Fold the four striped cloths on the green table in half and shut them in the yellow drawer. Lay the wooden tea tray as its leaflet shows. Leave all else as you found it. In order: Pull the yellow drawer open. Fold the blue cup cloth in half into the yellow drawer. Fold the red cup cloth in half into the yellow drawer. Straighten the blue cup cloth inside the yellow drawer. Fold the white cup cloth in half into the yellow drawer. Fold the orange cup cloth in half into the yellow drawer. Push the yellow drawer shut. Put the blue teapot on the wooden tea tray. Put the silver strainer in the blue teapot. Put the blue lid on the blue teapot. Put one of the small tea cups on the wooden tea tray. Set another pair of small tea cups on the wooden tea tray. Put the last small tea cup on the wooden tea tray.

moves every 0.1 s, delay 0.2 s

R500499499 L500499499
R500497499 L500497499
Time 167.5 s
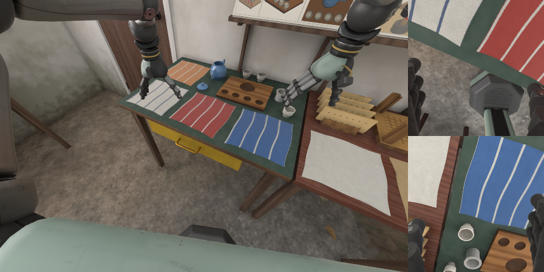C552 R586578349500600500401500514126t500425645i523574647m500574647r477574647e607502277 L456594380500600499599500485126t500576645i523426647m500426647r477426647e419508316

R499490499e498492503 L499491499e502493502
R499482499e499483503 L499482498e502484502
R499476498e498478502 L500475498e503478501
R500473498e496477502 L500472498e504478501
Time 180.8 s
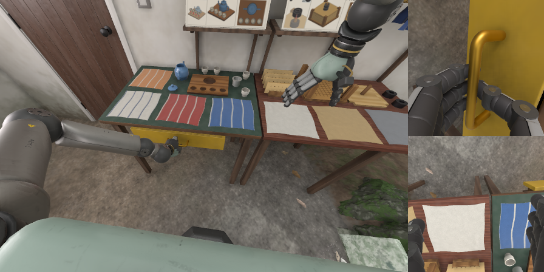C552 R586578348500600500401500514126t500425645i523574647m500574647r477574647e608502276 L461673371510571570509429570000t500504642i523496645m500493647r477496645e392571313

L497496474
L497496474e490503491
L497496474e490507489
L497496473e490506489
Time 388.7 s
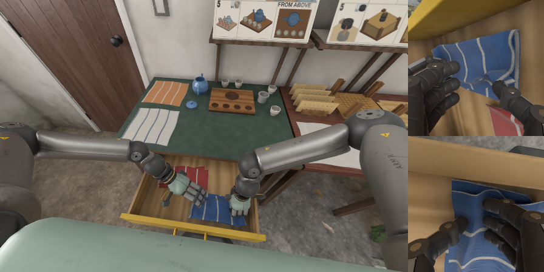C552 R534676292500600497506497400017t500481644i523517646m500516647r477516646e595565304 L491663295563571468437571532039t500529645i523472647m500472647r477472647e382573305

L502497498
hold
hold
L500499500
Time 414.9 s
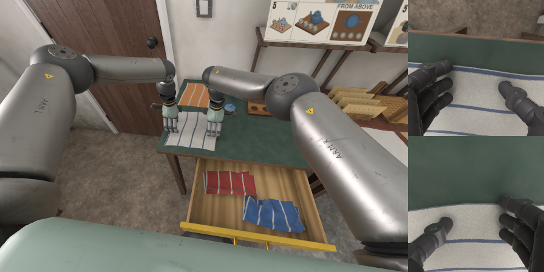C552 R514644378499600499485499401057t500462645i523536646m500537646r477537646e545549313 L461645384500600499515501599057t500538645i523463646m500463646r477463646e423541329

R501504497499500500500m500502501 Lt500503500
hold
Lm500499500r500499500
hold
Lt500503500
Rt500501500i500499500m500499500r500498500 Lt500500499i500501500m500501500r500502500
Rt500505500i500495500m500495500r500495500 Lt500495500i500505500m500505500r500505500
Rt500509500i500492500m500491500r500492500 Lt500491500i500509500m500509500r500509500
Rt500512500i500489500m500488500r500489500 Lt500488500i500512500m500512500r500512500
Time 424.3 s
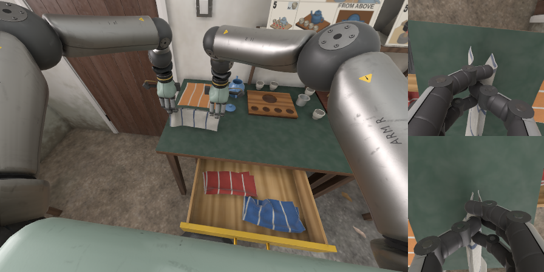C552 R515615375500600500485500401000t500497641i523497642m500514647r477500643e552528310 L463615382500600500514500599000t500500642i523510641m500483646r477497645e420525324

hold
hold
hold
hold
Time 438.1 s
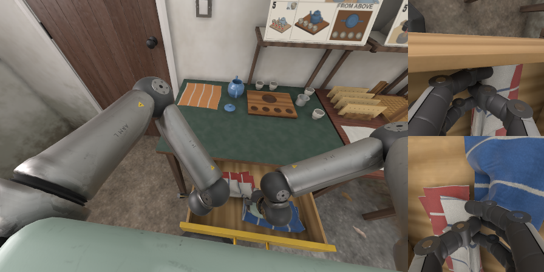C552 R551666294506593537487538408000t500497641i523497642m500514647r477500643e607568296 L499668301505593537513462592000t500499641i523510641m500482646r477499644e468558326

R498503491 L498505492
R498502492 L498503492
R498501495
L499500497
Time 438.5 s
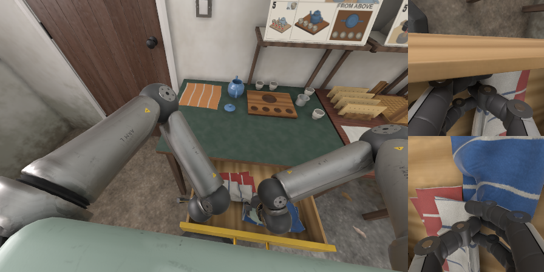C552 R551668290506593537487538408000t500497641i523497642m500514647r477500643e605571297 L499670298505593537513462592000t500499641i523510641m500482646r477499644e470562325

hold
hold
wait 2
L498499500
R498499500
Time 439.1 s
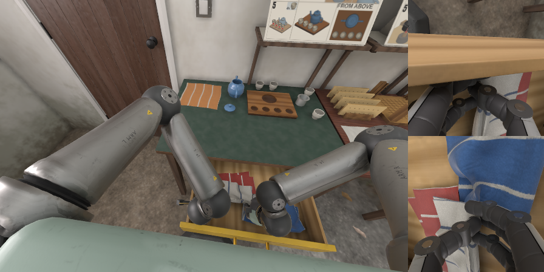C552 R550669289506593537487537408000t500497641i523497642m500514647r477500643e604572297 L499671297505593537513462592000t500499641i523510641m500482646r477499644e471563324

L498500500
R498499499
hold
hold
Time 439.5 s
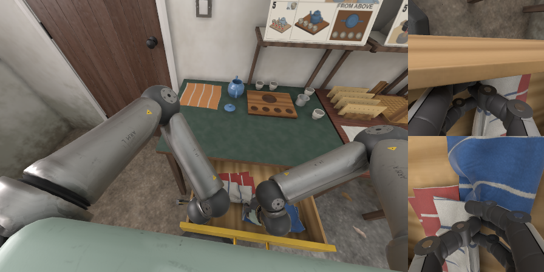C552 R550669290506593537487537408000t500497641i523497642m500514647r477500643e603572297 L498671297505593537513462592000t500499641i523510641m500482646r477499644e471562325

Rt500509495i500501501m500486495r500497499 Lt500489493i500499501r500504498
Rt500500499i500508503m500492497r500505501 Lt500500498i500489503m500507498r500496500
R499499498t500488503i500518504m500501499r500515503 L499499498t500515502i500481504m500501499r500486502
R499499497t500481504i500521504m500506499r500519503 L499499497t500522503i500477504m500498500r500482502
R498499496500500501500t500480504i500517502m500508499r500516502 L499499496t500523504i500480503m500496501r500483503
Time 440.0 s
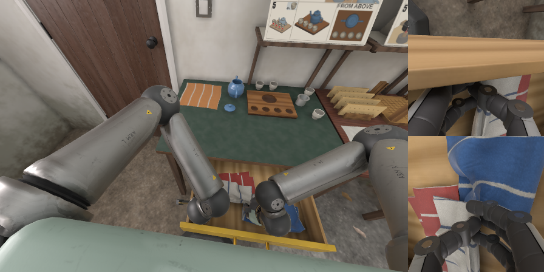C552 R550669290506593537487537408000t500497641i523500643m500514647r477502644e603572298 L498671297505593537513462592000t500500641i523506643m500483646r477497644e471562325

R498498496t500487503i500510501m500506500 L499499496t500515502i500485502m500496501r500491501
R499497496t500494501 L499498496499501500500t500507501
R499497496499500500500 L499497496498501500500
R498496496497500500500 L498496497497500500500
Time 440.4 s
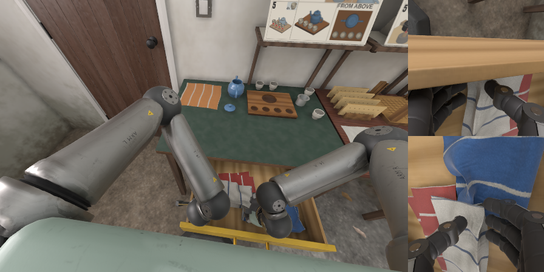C552 R550669288505593537486537408023t500479645i523519646m500519646r477519646e603573297 L498671296505593537513463592023t500521645i523483646m500480647r477480647e472563324

R498494497495500500500 L499495496496500500500
R499492498494500500500 L499492497495500501500
R499490498494500501500 L499490498493500501500
R499488499493500501500 L499488500493499501500
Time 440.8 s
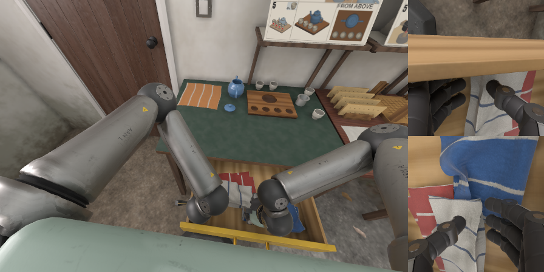C552 R550667287505595532486532406024t500478645i523520646m500520646r477520646e604571297 L498669294505595532514468594024t500522645i523480647m500480647r477480646e469561326

R499487500493500501500 L500487501492500501500
R500486502492500501500 L500486502491500501500
R500485503491500501500t500498500i500502500m500503500r500502500 L500484503491500501500t500502500i500498500m500498500r500498500
R499483506492500501500t500495500i500506500m500506500r500506500e509477495 L500482505492500500500t500505500i500494500m500495500r500494500
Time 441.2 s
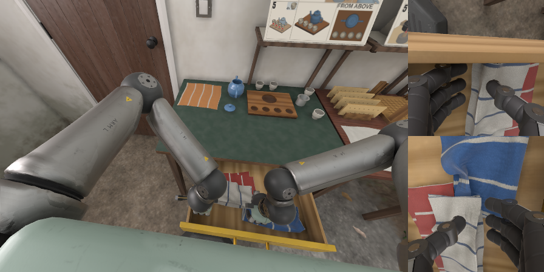C552 R550662287503598522486522404024t500478645i523520646m500520646r477520646e610565295 L498664295503598521514479597025t500522645i523480647m500480647r477480646e460556328

R499482508493500501500t500492500i500508500m500508500r500508500 L500481509493500500500t500508500i500492500m500492500r500492500
R499482513494500500500r500506500 L499480513494500501500m500494500
R500484516494500500500t500496500 L498480516495500501500t500504500e479482500
R500484519495500501500t500498500 L498481519495500500500e477480499
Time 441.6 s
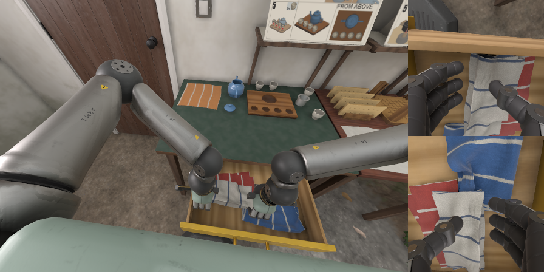C552 R550655290501599510485510402034t500473645i523525646m500525646r477526646e614556292 L498656298502600510514490598034t500527645i523475647m500475647r477475646e449550330

R499485521496501501500 L498483520495500500500e477485499
R498486520496500500500 L499485520496500500500
R498488518496500500500 L498487518497500501500
R499494509 L498492510
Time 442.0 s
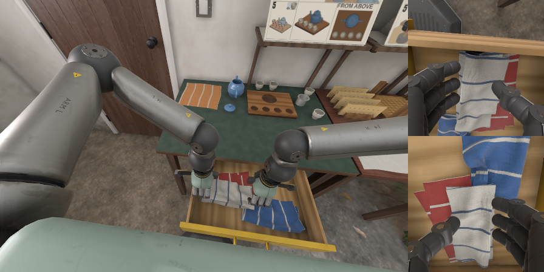C552 R550648298500600503485503401039t500471645i523528646m500528646r477528647e616549290 L498649306501600502514497599039t500529645i523472647m500472647r477472646e440542330

R500497502
L500499499
hold
hold
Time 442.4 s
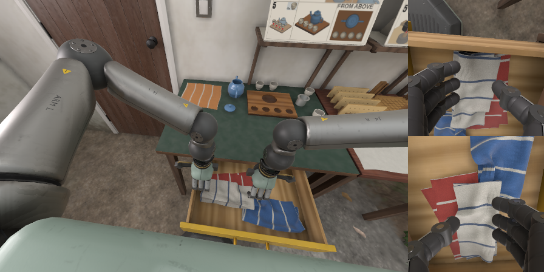C552 R550646302500600500485500401040t500470645i523528646m500528646r477528647e615547291 L498646310500600500514500599039t500529645i523472647m500472647r477472646e436539330

hold
R500500500
R500501500
hold
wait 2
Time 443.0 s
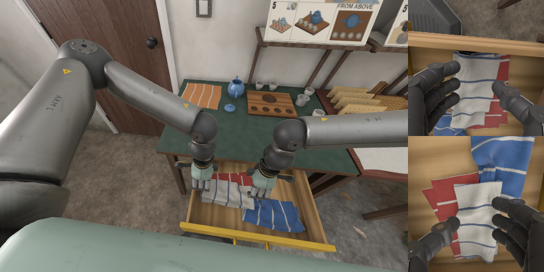C552 R550646302500600500485500401040t500470645i523528646m500528646r477528647e615547291 L498646310500600501514499599039t500529645i523472647m500472647r477472646e437539330

R499496501t500496500i500504500m500504500r500504500 L498493506t500504500i500497500m500497500r500497500
R498493504t500493500i500507500m500507500r500507500e496490502 L497486512502500499500t500507500i500493500m500493500r500493500
R498492506t500491500i500509500m500509500r500509500e494485503 L497483516503500499500t500510500i500490500m500490500r500490500
R497492506e494486503 L497482517503500500500t500512500i500488500m500488500r500489500
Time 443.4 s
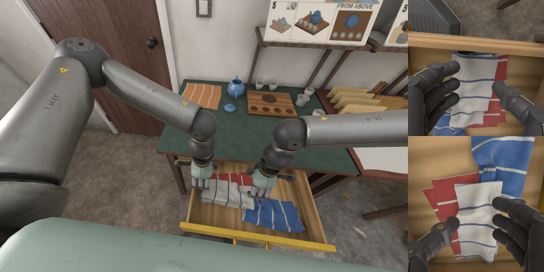C552 R550646303500600500485500401042t500469645i523529646m500529646r477529647e615547291 L497644312500600501514499599041t500530645i523471647m500471647r477471647e436539330

R498492506i500504500 L497482518503500500500t500513500i500488500m500488500r500488500
R498491506 L497483519503500499500t500513500i500488500m500488500r500488500
R497491507 L497484521503500499500t500513500i500488500m500488500r500488500
R497491508 L496485523504500500500r500491500
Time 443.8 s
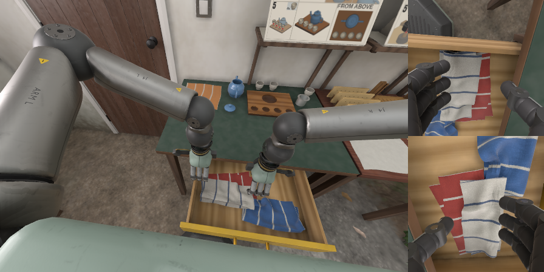C552 R549642306500600500485500401057t500462645i523537646m500537646r477536646e614541292 L496637320501600505514494599066t500542645i523458647m500459647r477459647e432533328

R497491508 L496488525505500500500
R497490509 L496490527505500499500
R497491509 L496491528506500499500e494493497
R497491509500499500500 L495491530507500499500e495493497
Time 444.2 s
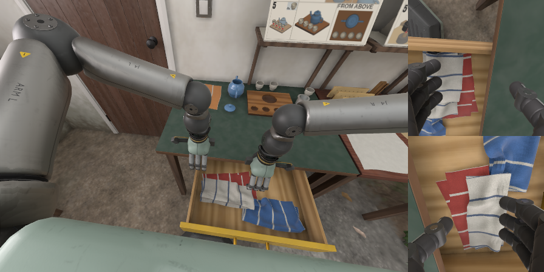C552 R548639310500600500485500401058t500462645i523537646m500537646r477537646e613539292 L495631331502599511514489598086t500553645i523449647m500449647r477449647e428529327

R497491509e493490503 L496492532507500499500e495495497
R497491511e491487503 L495493533507500499500
R496492511e492488503 L495493534508500499500
R496493511e492490503 L495493536508500499500
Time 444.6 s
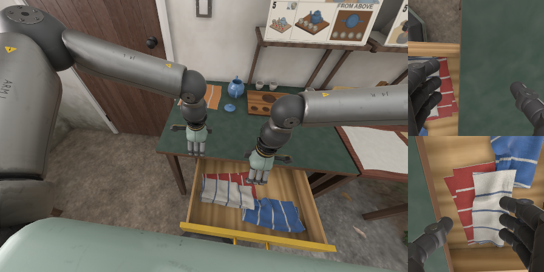C552 R547635314500600500486500401058t500462645i523537646m500537646r477537646e611535293 L494628345504598521514479597087t500553645i523448647m500449647r477448647e425526326

R497494512 L496494538508500499500
R497495512 L496494537508500499500
R496495512500500499500 L496495537508500499500
R496495512 L497496538508500499500
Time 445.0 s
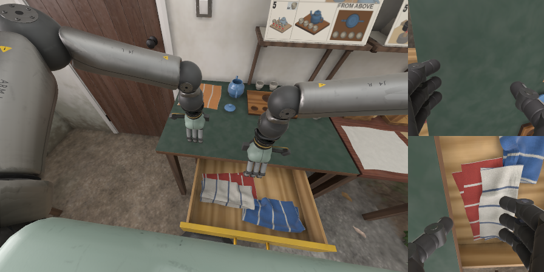C552 R546632320500600500486500401058t500462645i523537646m500537646r477537646e608531294 L492625361505595531514468594087t500553645i523448647m500449647r477448647e424526325

R496495512 L497498538508500499500
R496495513 L498499538508500499500
R496495513 L498499538507500499500e506506503
R496495513 L499499539506500499500e508505503
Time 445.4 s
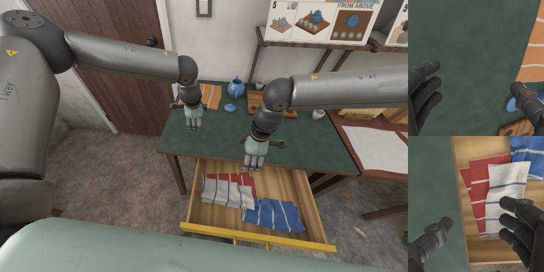C552 R544630325500600500486500401058t500462645i523537646m500537646r477537646e605530296 L491624378506591542513458590087t500553645i523448647m500449647r477448647e423527326

R496495513 L499500540506500499500
R496496513 L499501540506500499500
R496496513 L499501540506500499500
R496496512 L499501539506500499500
